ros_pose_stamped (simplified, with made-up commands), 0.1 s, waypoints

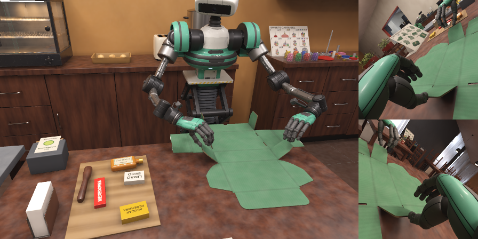R 612 -192 836, 30 42 -86, 50 70 51, 34, tips 15 22 124, 21 71 126, 4 71 125, -13 72 121, -27 74 110. L 634 169 835, 25 -44 -86, -40 77 -50, 35, tips 15 -22 125, 21 -71 126, 4 -71 125, -13 -72 122, -28 -74 109. Base. Camera 1396 -453 1331, -88 17 -44, 18 98 2
right_pose: {position: {x: 0.6118, y: -0.1919, z: 0.8362}, orientation: {x: 0.295, y: 0.917, z: 0.253, w: 0.084}}
right_gripper: {position: 0.0345}
right_thumb: {thumb_x: 0.0149, thumb_y: 0.0218, thumb_z: 0.1243}
right_index: {index_x: 0.0211, index_y: 0.0712, index_z: 0.1257}
right_middle: {middle_x: 0.0039, middle_y: 0.0714, middle_z: 0.1254}
right_ring: {ring_x: -0.0128, ring_y: 0.0720, ring_z: 0.1213}
right_little: {little_x: -0.0275, little_y: 0.0738, little_z: 0.1097}
left_pose: {position: {x: 0.6338, y: 0.1689, z: 0.8355}, orientation: {x: -0.233, y: 0.937, z: -0.251, w: 0.068}}
left_gripper: {position: 0.0346}
left_thumb: {thumb_x: 0.0151, thumb_y: -0.0218, thumb_z: 0.1247}
left_index: {index_x: 0.0208, index_y: -0.0713, index_z: 0.1256}
left_middle: {middle_x: 0.0039, middle_y: -0.0714, middle_z: 0.1251}
left_ring: {ring_x: -0.0126, ring_y: -0.0719, ring_z: 0.1218}
left_little: {little_x: -0.0278, little_y: -0.0737, little_z: 0.1094}
base: {forward: 0.0000, left: 0.0000, turn_left: 0.000}

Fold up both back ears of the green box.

right_pose: {position: {x: 0.6133, y: -0.2085, z: 0.8282}, orientation: {x: 0.294, y: 0.906, z: 0.291, w: 0.092}}
right_gripper: {position: 0.0427}
right_thumb: {thumb_x: 0.0217, thumb_y: 0.0197, thumb_z: 0.1245}
right_index: {index_x: 0.0211, index_y: 0.0752, index_z: 0.1257}
right_middle: {middle_x: 0.0039, middle_y: 0.0754, middle_z: 0.1254}
right_ring: {ring_x: -0.0128, ring_y: 0.0760, ring_z: 0.1213}
right_little: {little_x: -0.0275, little_y: 0.0778, little_z: 0.1096}
left_pose: {position: {x: 0.6372, y: 0.1836, z: 0.8264}, orientation: {x: -0.233, y: 0.938, z: -0.250, w: 0.065}}
left_gripper: {position: 0.0408}
left_thumb: {thumb_x: 0.0210, thumb_y: -0.0227, thumb_z: 0.1241}
left_index: {index_x: 0.0207, index_y: -0.0753, index_z: 0.1255}
left_middle: {middle_x: 0.0039, middle_y: -0.0754, middle_z: 0.1251}
left_ring: {ring_x: -0.0126, ring_y: -0.0759, ring_z: 0.1218}
left_little: {little_x: -0.0278, little_y: -0.0777, little_z: 0.1094}
base: {forward: -0.0006, left: -0.0001, turn_left: 0.000}
